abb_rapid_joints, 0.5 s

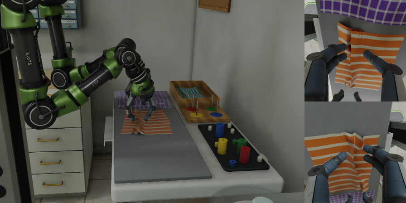R joints -19 -3 126 -11 -90 -164, 437 -113 70, -9 0 -100, -100 -1 9, 33, tips 0 -26 146, 12 25 147, -12 25 147. L joints -27 1 122 -15 -91 -157, 444 60 72, -9 0 -100, 100 0 -9, 33, tips 0 26 146, 12 -25 147, -12 -24 147. Torso joints 629. Base. Camera 353 -1169 513, 12 93 -34, 99 -12 2
T_ROB_R: MoveAbsJ [-19.3,-3.2,126.5,-10.5,-89.9,-164.2], vmax, fine, tool0;
T_ROB_R: g_MoveTo 33.5;
T_ROB_R: Set_thumb [0.0,-25.8,145.8];
T_ROB_R: Set_index [11.5,24.7,147.0];
T_ROB_R: Set_middle [-11.5,24.8,146.6];
T_ROB_L: MoveAbsJ [-27.2,0.7,122.4,-15.1,-91.0,-157.3], vmax, fine, tool0;
T_ROB_L: g_MoveTo 33.4;
T_ROB_L: Set_thumb [0.0,25.7,145.9];
T_ROB_L: Set_index [11.5,-25.1,146.9];
T_ROB_L: Set_middle [-11.5,-24.4,147.0];
Set_torso [628.6];
Set_base [0.0,0.0,0.0];

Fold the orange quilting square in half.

T_ROB_R: MoveAbsJ [-20.6,-4.8,128.1,-11.9,-90.5,-163.0], vmax, fine, tool0;
T_ROB_R: Set_thumb [0.0,-25.9,145.8];
T_ROB_R: Set_index [11.5,24.8,146.9];
T_ROB_R: Set_middle [-11.5,24.6,146.6];
T_ROB_L: MoveAbsJ [-28.0,-0.9,124.1,-15.5,-91.4,-156.7], vmax, fine, tool0;
T_ROB_L: Set_thumb [0.0,25.8,145.8];
T_ROB_L: Set_index [11.5,-25.3,146.8];
T_ROB_L: Set_middle [-11.5,-23.8,146.9];
Set_base [0.0,0.1,0.0];
